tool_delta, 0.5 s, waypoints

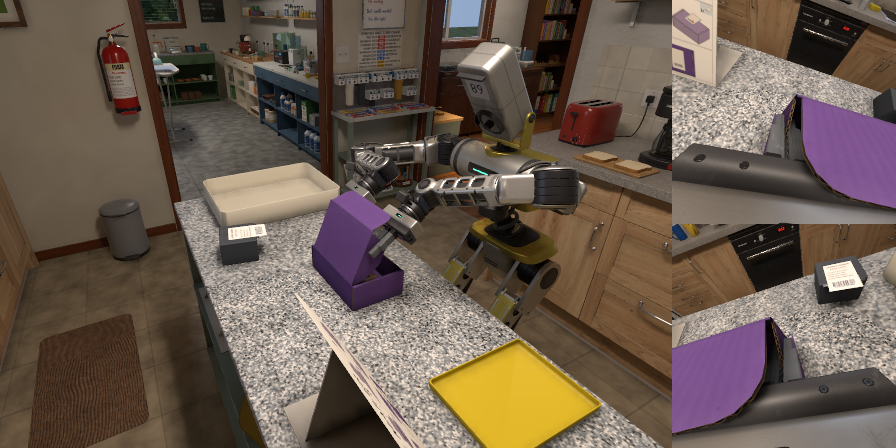R -14 535 1045, -75 56 -35, -40 3 91, 2. L 85 533 860, -71 55 -43, -53 -3 85, 2. Base. Camera 1529, 0 47 88, 100 1 0

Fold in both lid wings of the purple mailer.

R470496499504535497498 L473499503495535503498 B500500500
